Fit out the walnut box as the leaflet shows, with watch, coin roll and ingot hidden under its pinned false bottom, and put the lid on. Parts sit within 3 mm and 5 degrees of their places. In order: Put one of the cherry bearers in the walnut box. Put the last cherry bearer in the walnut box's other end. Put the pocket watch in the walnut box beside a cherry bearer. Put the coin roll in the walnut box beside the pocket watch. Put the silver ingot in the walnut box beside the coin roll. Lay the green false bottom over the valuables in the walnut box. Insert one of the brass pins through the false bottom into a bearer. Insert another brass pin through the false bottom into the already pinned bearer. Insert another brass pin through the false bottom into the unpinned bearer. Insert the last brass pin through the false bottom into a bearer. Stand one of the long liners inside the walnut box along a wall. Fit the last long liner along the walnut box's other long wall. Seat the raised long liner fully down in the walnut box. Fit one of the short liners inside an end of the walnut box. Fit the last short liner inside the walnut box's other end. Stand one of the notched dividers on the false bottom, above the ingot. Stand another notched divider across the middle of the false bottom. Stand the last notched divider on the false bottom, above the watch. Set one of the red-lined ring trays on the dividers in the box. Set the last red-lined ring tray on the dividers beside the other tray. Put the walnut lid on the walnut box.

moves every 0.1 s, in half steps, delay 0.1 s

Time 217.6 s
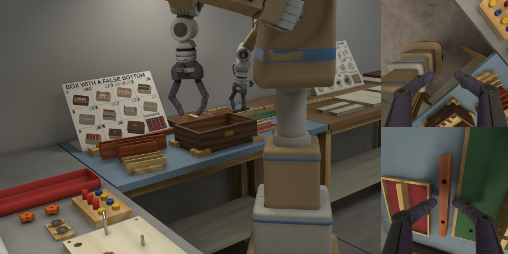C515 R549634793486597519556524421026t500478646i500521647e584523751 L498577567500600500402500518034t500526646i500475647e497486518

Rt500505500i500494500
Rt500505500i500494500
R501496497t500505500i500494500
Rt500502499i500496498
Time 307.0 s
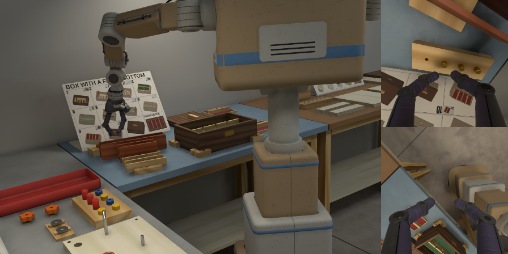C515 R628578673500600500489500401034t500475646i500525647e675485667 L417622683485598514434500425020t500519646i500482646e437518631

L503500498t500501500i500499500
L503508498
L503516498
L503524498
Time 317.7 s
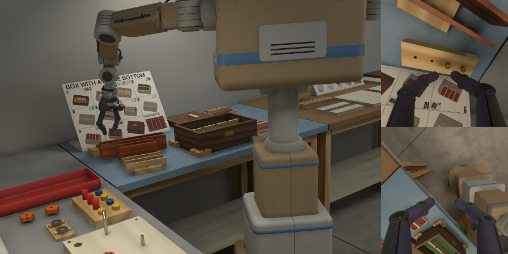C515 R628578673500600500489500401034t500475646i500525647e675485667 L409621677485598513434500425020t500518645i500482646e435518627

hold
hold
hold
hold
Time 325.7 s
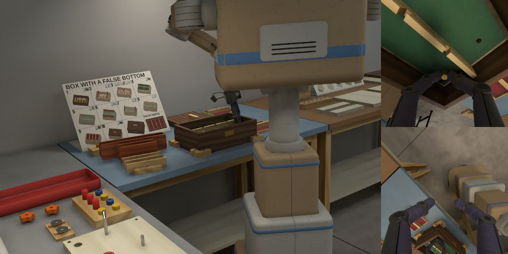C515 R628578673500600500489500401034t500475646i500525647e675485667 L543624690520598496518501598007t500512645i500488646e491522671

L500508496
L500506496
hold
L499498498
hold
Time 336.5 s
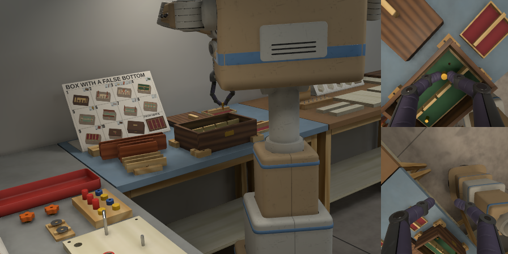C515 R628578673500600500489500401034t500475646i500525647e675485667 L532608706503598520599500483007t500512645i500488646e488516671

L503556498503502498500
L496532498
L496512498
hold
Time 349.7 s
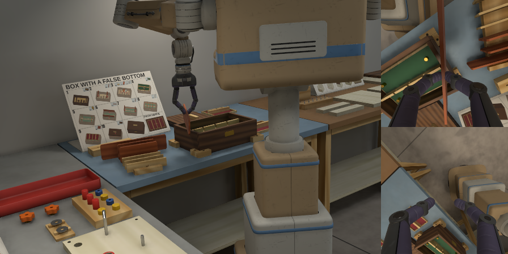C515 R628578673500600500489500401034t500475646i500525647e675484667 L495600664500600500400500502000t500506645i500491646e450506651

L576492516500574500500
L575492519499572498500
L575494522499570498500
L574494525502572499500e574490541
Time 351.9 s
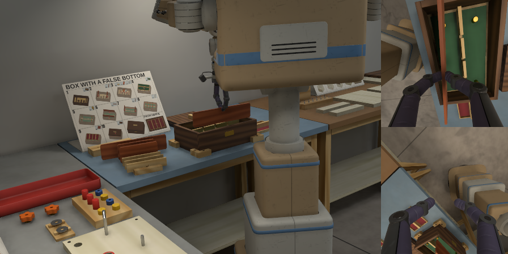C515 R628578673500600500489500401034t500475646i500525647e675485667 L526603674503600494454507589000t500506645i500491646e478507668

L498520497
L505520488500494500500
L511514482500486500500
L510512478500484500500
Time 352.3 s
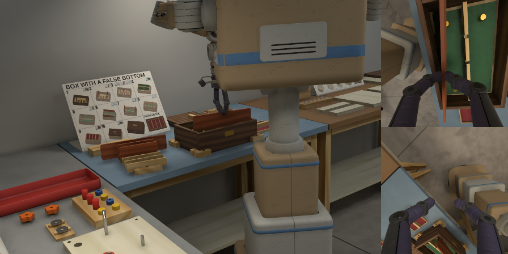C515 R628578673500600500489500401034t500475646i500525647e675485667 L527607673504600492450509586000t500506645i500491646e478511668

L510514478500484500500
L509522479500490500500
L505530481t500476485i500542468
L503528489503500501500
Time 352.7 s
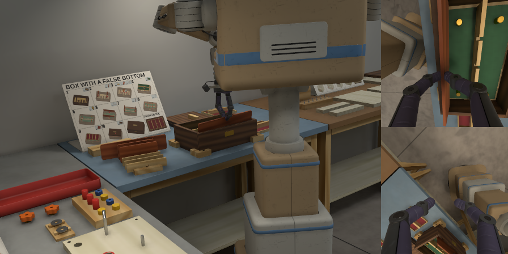C515 R628578673500600500489500401034t500475646i500525647e675485667 L529611670505600493444508582000t500506644i500490646e480514669

L501520495504500502500
L500508496504500502500
hold
hold
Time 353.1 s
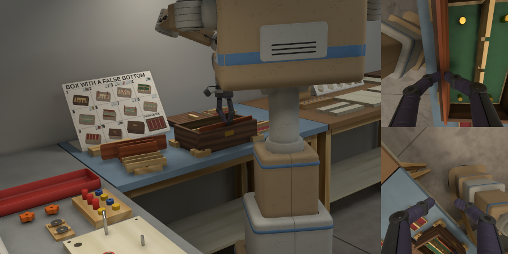C515 R628578673500600500489500401034t500475646i500525647e675485667 L529615669503600495444506583000t500506644i500490646e481518669

hold
L499498498
hold
hold
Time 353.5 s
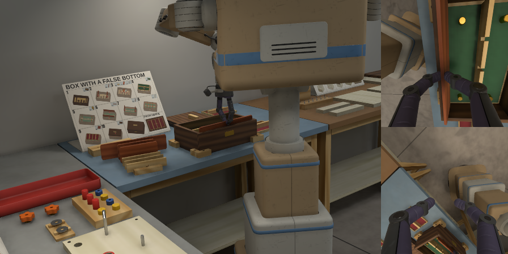C515 R628578673500600500489500401034t500475646i500525647e675485667 L529614669503600495444506583000t500506644i500490646e482517669

hold
L499498498
hold
hold
hold
Lt500477486i500542467
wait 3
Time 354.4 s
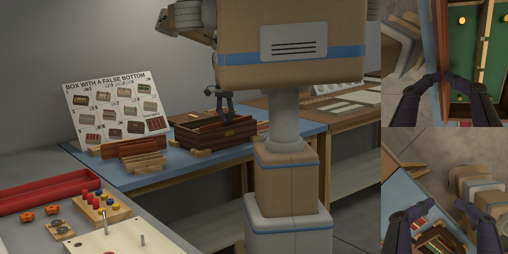C515 R628578673500600500489500401034t500475646i500525647e675485667 L529614669503600495444506583000t500507645i500490646e482517669

hold
Lt500486493i500527485
Lt500499499i500503499
Lt500502500i500498500
Lt500503500i500496500
Lt500503500
Li500498500
Lt500503500
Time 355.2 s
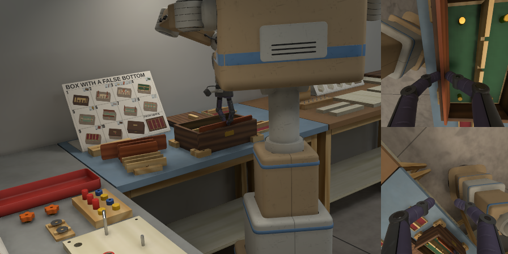C515 R628578673500600500489500401034t500475646i500525647e675485667 L529614669503600495444506583007t500510645i500486646e482517669

Lt500504501
L499494498
L498486497
L495474496500496500500t500502500
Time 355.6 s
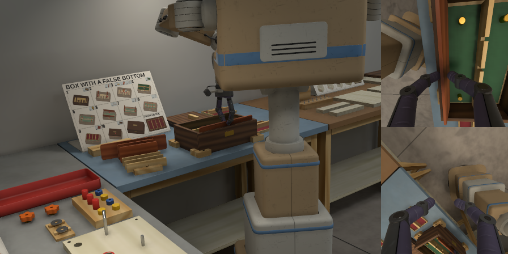C515 R628578673500600500489500401034t500475646i500525647e675485667 L529614669503600495444506583012t500514646i500486647e481517669

L485456495500488500500
L467454494499472503500t500501500
L444478491499450503500
L429496488499432503500
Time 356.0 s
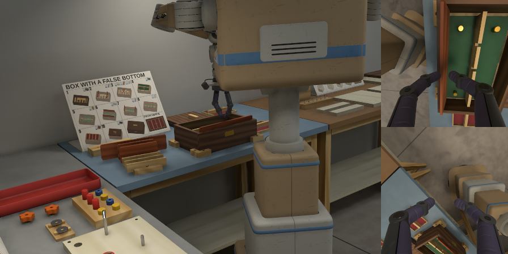C515 R628578673500600500489500401034t500475646i500525647e675485667 L524606668503600496432505573013t500516646i500486647e473512666

L420506486498428504500
L420506486498428504500
L423506486500428504500e436500456
L426506487500430504500e445500456
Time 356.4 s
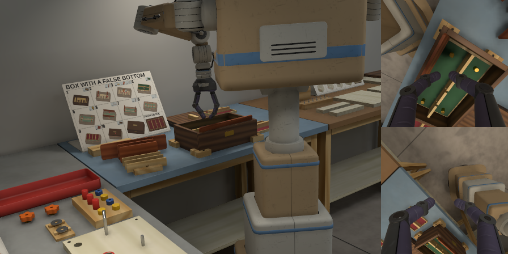C515 R628578673500600500489500401034t500475646i500525647e675485667 L507607666503600496404504526013t500516646i500486647e458513657

L424506488500428504500e444498451
L426506487499430503500e446502446
L423504486499428503500
L421504487499428503500
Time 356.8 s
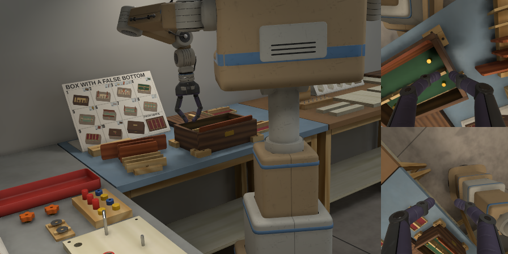C515 R628578673500600500489500401034t500475646i500525647e675485667 L490609664502600497404502472013t500516646i500486647e445514644

L424506488500430504500
L426506487500428504500
L425506485500426504500
L426504487501430502500
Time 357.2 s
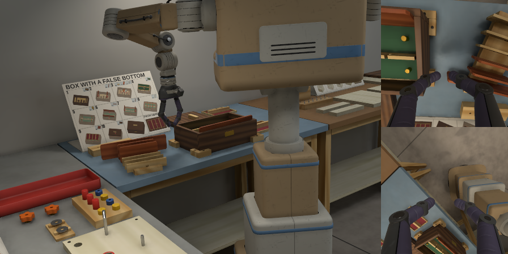C515 R628578673500600500489500401034t500475646i500525647e675485667 L473611661502600498433500426013t500516646i500486647e437515631

L424504488501430502500
L426506487499430503500
L426506487502428503500
L424504488502428503500
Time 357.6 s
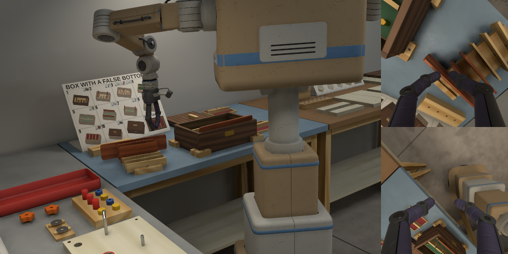C515 R628578673500600500489500401034t500475646i500525647e675485667 L458613659502600498474499403013t500516646i500486647e433515622

L428504486501430502500
L438504489501440502500
L456502491501458502500
L475498493501474502500
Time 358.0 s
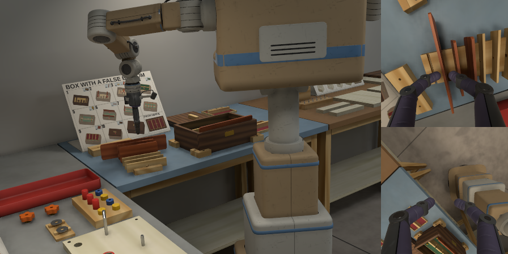C515 R628578673500600500489500401034t500475646i500525647e675485667 L441615657501600500529499404013t500516646i500486647e431515613

L492496498
hold
hold
L503498498
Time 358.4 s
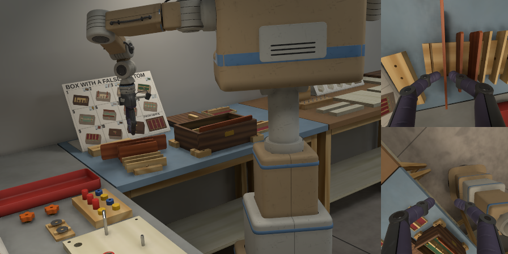C515 R628578673500600500489500401034t500475646i500525647e675485667 L439615657500600500536500407013t500516646i500486647e431515612

hold
L503502498
L503510498e502498515
L503520498
L503526498
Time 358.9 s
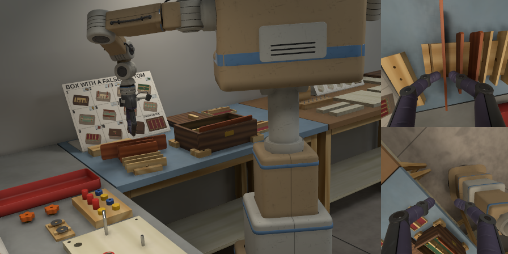C515 R628578673501600500489500401034t500475646i500525647e675485667 L439616657500600500536500407013t500516646i500486647e431515614

L502528496
L502522496
L502514496
L502504499501500502500
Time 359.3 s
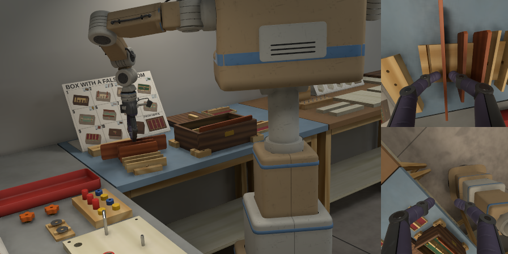C515 R628578673501600500489500401034t500475646i500525647e675485667 L439623657500600500536500407013t500516646i500486647e432517617

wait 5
L503496498
hold
L503496498
hold
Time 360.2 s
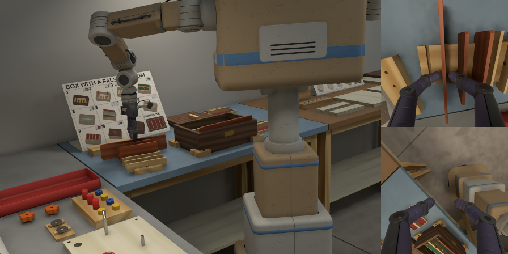C515 R628578673501600500489500401034t500475646i500525647e675485667 L439623657500600500536500407013t500516646i500486647e432517617

hold
Lt500496500i500505500
hold
Lt500496500i500505500
Lt500496501i500505500
Lt500496501i500505500
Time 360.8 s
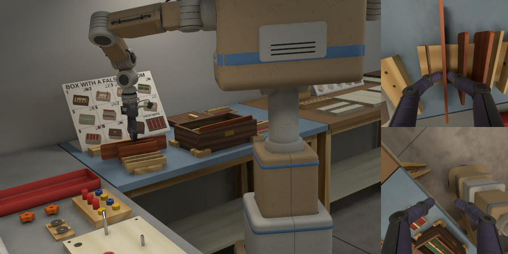C515 R628578673501600500489500401034t500475646i500525647e675485667 L439623657500600500536500407005t500511646i500490647e432517617

Lt500497498i500507497
Lt500486492i500523487
Lt500476485i500536475
L502494499t500472482i500539471
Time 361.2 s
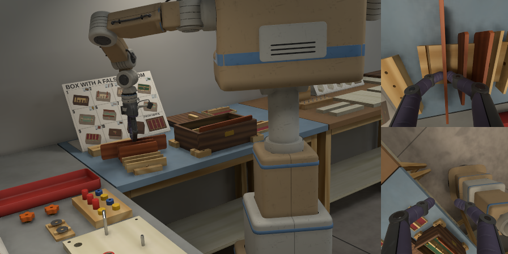C515 R628578673501600500489500401034t500475646i500525647e675485667 L439624657500600500536500407000t500509645i500493646e432517617

L503486498
L503476498
L502460496
L503444498
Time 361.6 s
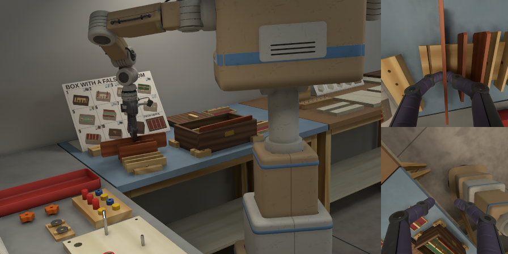C515 R628578673501600500489500401034t500475646i500525647e675485667 L439619657500600500536500407000t500509645i500493646e431515614

L516428507500514500500
L531418514498532501500
L547438522498550501500
L558464529497562499500
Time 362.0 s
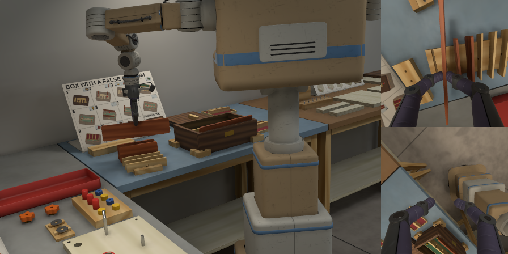C515 R628578673501600500489500401034t500475646i500525647e675485667 L444605659499600501521501402000t500509645i500493646e430513612

L563480533497568499500
L564490532500570500500e516492560
L564492532500570500500e521490562
L563492531499568498500e524492562
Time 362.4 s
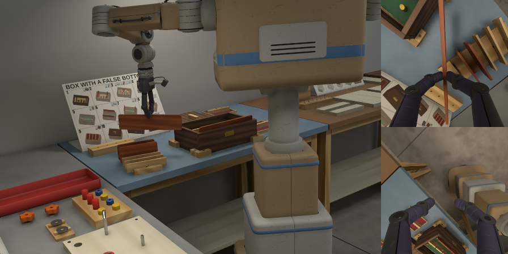C515 R628578673501600500489500401034t500475646i500525647e675485667 L459602667499600500463500407000t500509645i500493646e434510626

L563492531499568498500
L563492531500568500500
L564492532500568500500
L563492531500566500500
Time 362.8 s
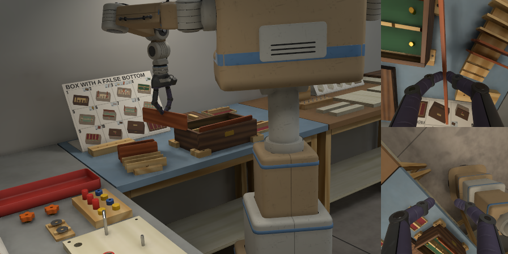C515 R628578673501600500489500401034t500475646i500525647e675485667 L472601675500600500422499438000t500508645i500493646e441510639

L563492531500568500500
L563492531501570497500
L563492531501568497500e549490553
Re501502502 L562494532500568500500e553488553
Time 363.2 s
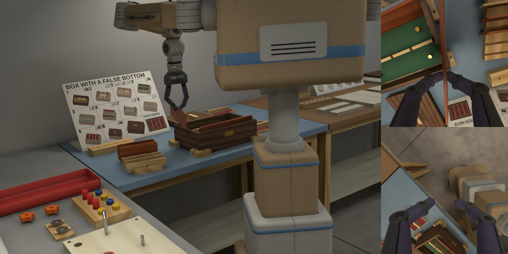C515 R628578673501600500489500401034t500475646i500525647e675484667 L486600682500600499401500485000t500508644i500493646e450508650

L562494532500568500500e554490550
L561492530500566500500
L562488532502566499500
L563494531502568499500
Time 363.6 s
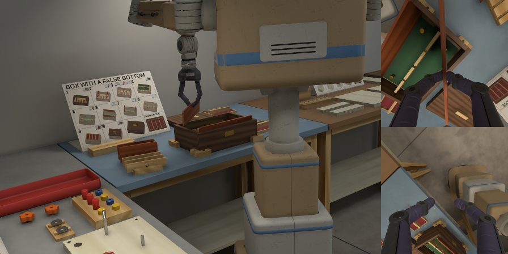C515 R628578673500600500489500401034t500475646i500525647e675485667 L500599689500600499407500536000t500508644i500493646e462506660

L559494531502568499500
L555494528500564500500
L540504518501544502500
L523516508502524499500
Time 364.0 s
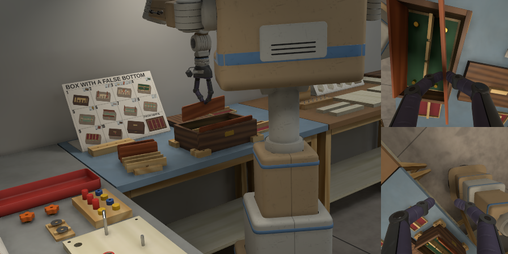C515 R628578674500600500489500401034t500475646i500525647e675485667 L511599695499600499431500572000t500508644i500493646e474506666

L507512501
L499502498
hold
hold
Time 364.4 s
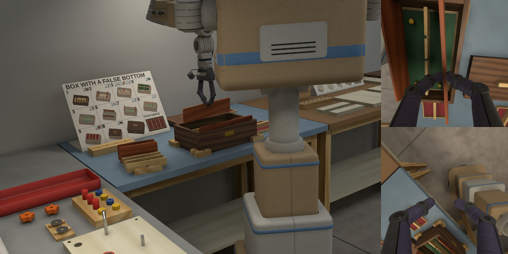C515 R628578673500600500489500401034t500475646i500525647e675485667 L512601696500600500434500575000t500508644i500493646e474507667

L501498497501500502500
hold
L498500497500500500500
L497504495498500497500
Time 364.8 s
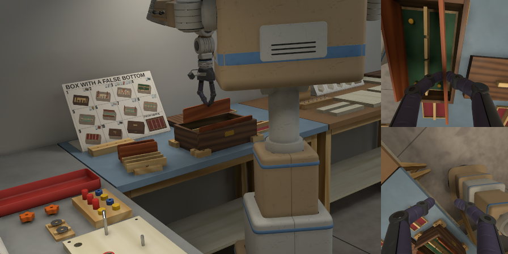C515 R628578673500600500489500401034t500475646i500525647e675485667 L512602696500600500434500575000t500508644i500493646e475507667

L497510495
L498518497499502498500
L497520499500504500500
L491516508500510500500
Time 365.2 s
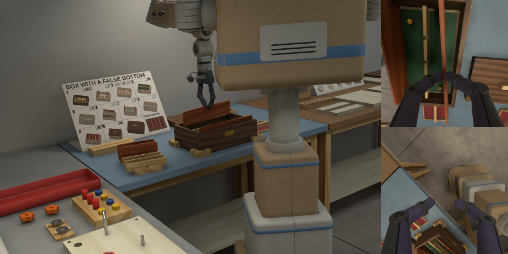C515 R628578673500600500489500401034t500475646i500525647e675485667 L512605695501600499435502576000t500508644i500493646e474509667

L487514514500514500500
L488512516500516500500
L487516514501514502500
L490524510
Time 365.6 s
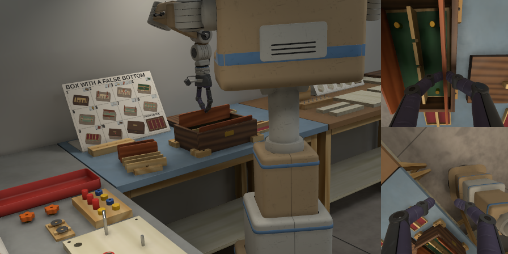C515 R628578673500600500489500401034t500475646i500525647e675485667 L509609699501600498443502582000t500508644i500493646e475511667

L495526507500502500500
L497522502498500497500
L497514499498498497500
hold
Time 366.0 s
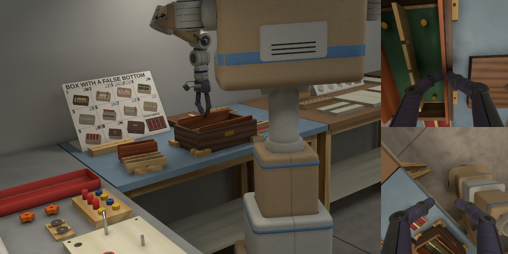C515 R628578673500600500489500401034t500475646i500525647e675485667 L508615701502600497444504583000t500508644i500493646e477515668

L499498498500500500500
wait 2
Lt500485492i500524486
Lt500499499i500503499
Lt500502500i500498500
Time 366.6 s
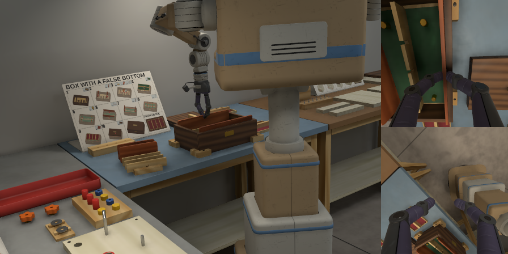C515 R628578673500600500489500401034t500475646i500525647e675485667 L508615701502600496444504583000t500509645i500492646e478515668

L501498497t500504500i500497500
Li500497500
hold
Lt500499500i500497500
Lt500501501i500497500
